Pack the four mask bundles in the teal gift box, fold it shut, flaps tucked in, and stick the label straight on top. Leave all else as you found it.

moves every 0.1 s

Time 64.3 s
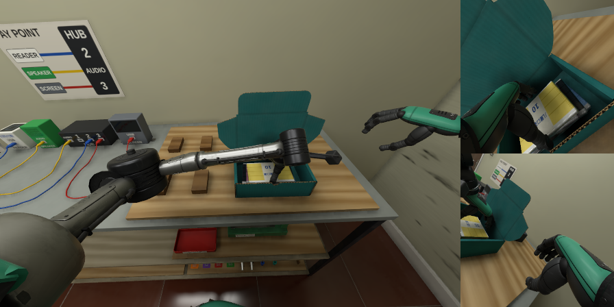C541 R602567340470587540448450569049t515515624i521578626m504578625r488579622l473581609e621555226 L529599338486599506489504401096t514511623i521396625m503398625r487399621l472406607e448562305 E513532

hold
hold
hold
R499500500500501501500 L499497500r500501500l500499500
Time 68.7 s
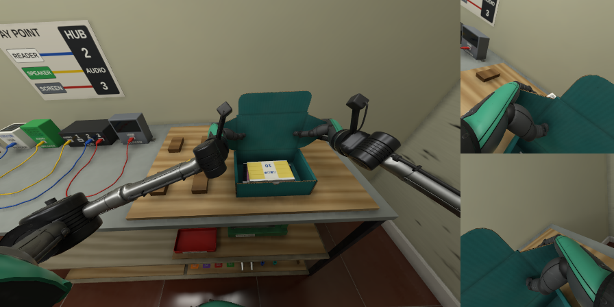C541 R557572361439543566574501568049t514515624i521579626m504578625r488579622l473581609e612568240 L501574359562542566573500432048t515485624i521422626m504422625r487421621l472419609e412578287 E513532

R495499494500519499500t501501500 L505500494500481500500e537512510
R493499494500518499500i500499500 L506500494500481500500
R490500494500517499500 L508501493500482500500e541513505
R488499493500514499500 L511500493500485501500e541513500
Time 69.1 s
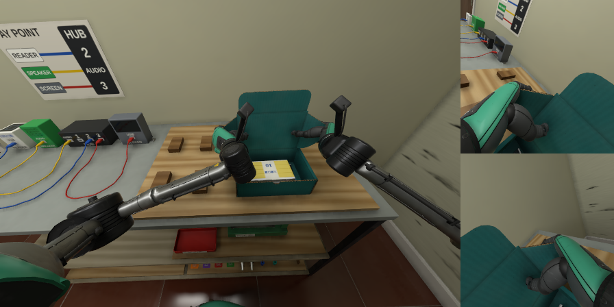C541 R556571358458542580589501546048t515515624i521579626m504578625r488579622l473581609e605574245 L502573357543541580589499453048t515485624i521422626m504422625r487421621l472419609e427584290 E513532

R488500492i500499499 L511500492i501500499e530511497
R492500493500501499500 L508501493e515509495
R505501494499498499500 L495501495500502500500i501500500e497510490
R520500495499497499500 L481500495500503500500
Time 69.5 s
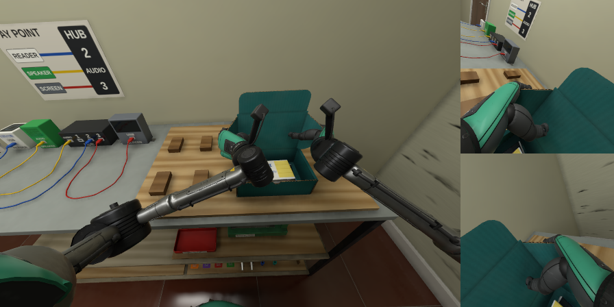C541 R554571356462542582591500541048t515515624i521578625m504578625r488579622l473581609e604576245 L504574354537542583591500459048t515485624i522421625m504422625r487421621l472419609e434588288 E513532

R530500492500497500500 L469500492
R536500488i500500501 L463500488500501500500i499501500
R539500486500499500500e524482468 L461500486500502500500i499500500e456496483
R540500488500498500500e523478469 L460500488500502501500e453490482
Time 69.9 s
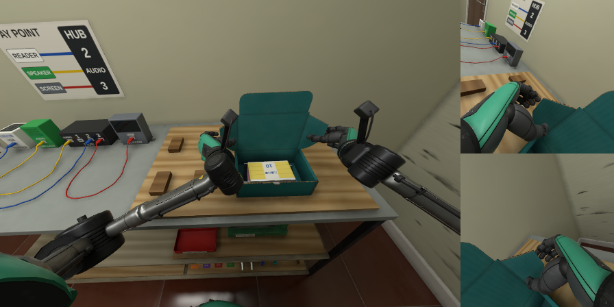C541 R569571351460542581590500544048t515515624i521578625m504578625r488579622l473581609e613570233 L489574350540542581590500456048t515485624i521422625m504422625r487421621l472419609e418588281 E513532

R538500499500496500500 L462500498500503501500e454486482
R532500511499495500500 L468500510500505500500e460483484
R518500525499494500500 L482500525500506500500e475485494
R505500532500494500500 L495499533500505500500e492491503
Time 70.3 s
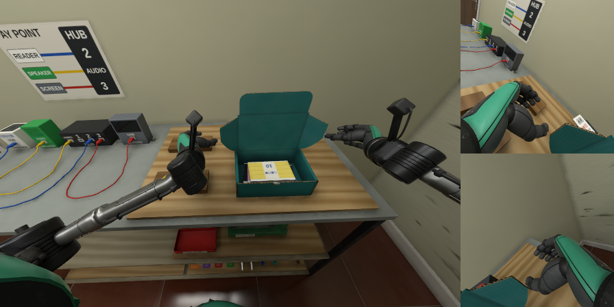C541 R582571355454543578586501551048t515516624i521578626m504578625r488579622l473581609e618565229 L476574354546542578586500449048t515485624i521422625m504422625r487421621l472419609e402582276 E513532

R499501523 L500499524500503500500
hold
hold
hold
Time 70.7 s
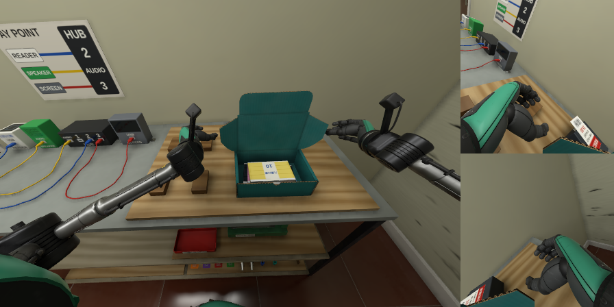C541 R582571361452543576585501553048t515516624i521578626m504578625r488579622l473581609e616566233 L476574359548542577585500447048t515485624i521422625m504422625r487421621l472419609e402581277 E513532

hold
hold
R500500501 L501501501
R500500501
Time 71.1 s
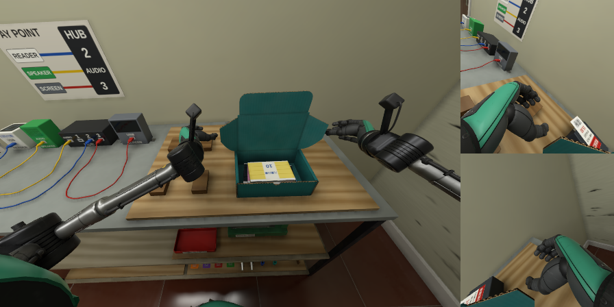C541 R582572361452543576585501553048t515516624i521578626m504578625r488579622l473581609e616566233 L476574359548542577585500447048t515485624i521422625m504422625r487421621l472419609e402581277 E513532

hold
L500500500
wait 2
R496500494 L506500495500499500500
R491500489500499500500 L512500490500498500500
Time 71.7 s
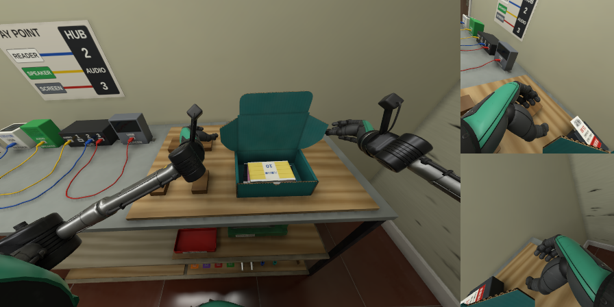C541 R581572360452543577585501553048t515516624i521578626m504578625r488579622l473581609e616566233 L477574359547542577585500448048t515485624i521422625m504422625r487421621l472419609e403582277 E513532

R488499486 L514499487
R487499487 L513499486
R486500489t500499500 L513500487
R485500491t500498500 L514501489t500502500
